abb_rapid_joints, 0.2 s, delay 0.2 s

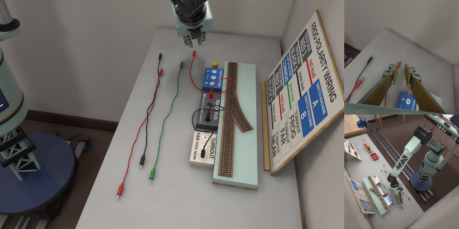R joints -42 46 100 58 45 29, 506 701 962, -34 50 -80, 60 77 22, 24. Torso joints 157. Base. Camera 1155 -53 1595, -49 48 -73, 70 72 0
MoveAbsJ [-42.1,46.3,100.5,58.1,44.5,29.2], vmax, fine, tool0;
g_MoveTo 23.6;
Set_torso [157.5];
Set_base [0.0,0.0,0.0];

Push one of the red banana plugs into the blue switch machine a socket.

MoveAbsJ [-41.2,51.7,98.9,67.0,51.3,33.9], vmax, fine, tool0;
